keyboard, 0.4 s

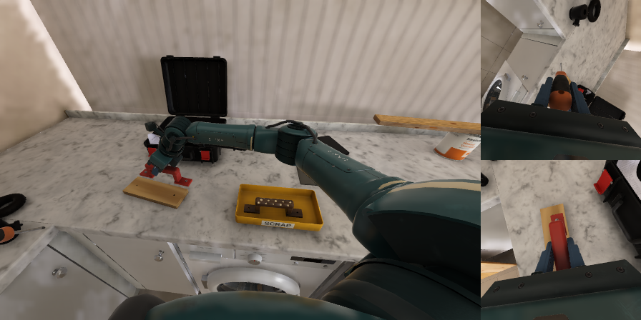R -281 405 443, -57 81 16, 28 1 96, 25. L -423 274 132, -30 77 57, -27 -64 72, 32. Base. Head -28 39. Camera 521, 0 64 77, 100 0 0

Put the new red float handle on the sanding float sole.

R> a45 f33 s5 e1 x25 L> x32
